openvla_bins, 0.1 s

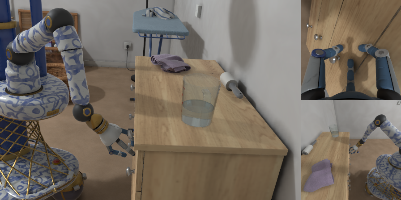R -82 199 1194, 63 63 46, 77 -56 -30, 44, tips 0 -30 147, 26 15 147, -26 14 146. Camera 781, 7 -91 -41

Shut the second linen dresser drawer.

128 128 128 128 128 128 111 128 127 128 129 129 128 126 129 128
